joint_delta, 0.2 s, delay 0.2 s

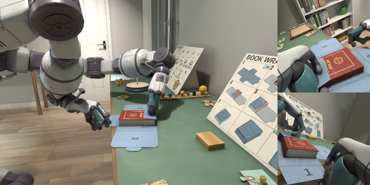R joints 145 -1 -127 126 -120 112 -5, 602 33 790, 51 -14 -85, 61 -63 48, 26, tips 24 26 133, 25 90 135, 8 55 92. L joints 109 35 -65 75 111 -88 -49, 791 117 831, -25 -1 -97, 4 100 -2, 27, tips 24 -25 133, 25 -90 135, 8 -54 93. Torso joints 271. Base. Camera 749 -667 1145, 0 96 -28, 100 -1 -3

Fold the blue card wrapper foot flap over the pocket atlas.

R526525501519461459474501t500500500i500500500m501500500 L498496492494491499501503t500500500i498494505m500500500 B500500500
